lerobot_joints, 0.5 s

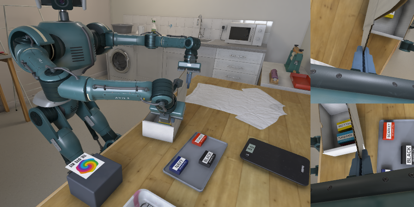R joints 79 30 -76 50 116 -78 -76, 615 -160 149, 0 64 -77, 100 0 1, 2. L joints 89 24 -83 56 96 -87 -56, 610 151 174, 1 -21 -98, -100 -3 -1, 2. Torso joints 343. Base. Camera 755 -752 506, -30 85 -44, 94 34 3
{"right_j1.pos": 79.3, "right_j2.pos": 30.4, "right_j3.pos": -76.2, "right_j4.pos": 50.0, "right_j5.pos": 115.7, "right_j6.pos": -78.4, "right_j7.pos": -75.7, "right_grip.pos": 2, "left_j1.pos": 88.9, "left_j2.pos": 23.7, "left_j3.pos": -83.3, "left_j4.pos": 55.7, "left_j5.pos": 95.6, "left_j6.pos": -87.4, "left_j7.pos": -56.1, "left_grip.pos": 2, "t1.pos": 343.1, "forward.pos": 0.0, "left.pos": 0.0, "turn_left.pos": 0.0}

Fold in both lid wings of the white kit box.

{"right_j1.pos": 78.4, "right_j2.pos": 41.2, "right_j3.pos": -79.8, "right_j4.pos": 72.4, "right_j5.pos": 110.4, "right_j6.pos": -61.8, "right_j7.pos": -51.2, "right_grip.pos": 4, "left_j1.pos": 89.5, "left_j2.pos": 28.6, "left_j3.pos": -85.4, "left_j4.pos": 66.9, "left_j5.pos": 94.7, "left_j6.pos": -83.1, "left_j7.pos": -33.3, "left_grip.pos": 4, "t1.pos": 343.3, "forward.pos": 0.1, "left.pos": 0.0, "turn_left.pos": 0.0}
